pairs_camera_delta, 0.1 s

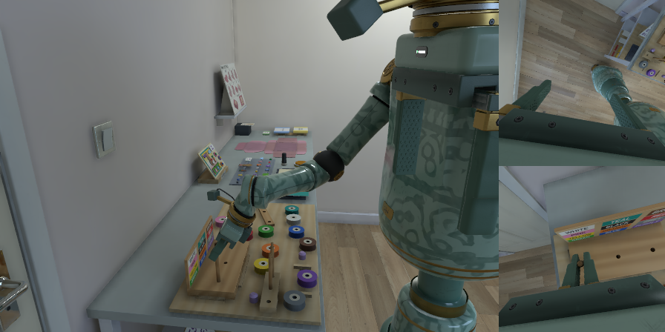R -89 226 895, -50 79 35, 15 -32 94, 9. L 155 15 293, 3 95 32, 1 -32 95, 110. Base. Camera 611, -3 -95 -31

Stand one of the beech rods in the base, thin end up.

R: position x=+0 y=+12 z=+4 rotation rx=-0.2 ry=+0.1 rz=-0.2 grip=-9 | L: position x=-1 y=+0 z=+0 | base forward=+0 left=+0 turn_left=+0.0
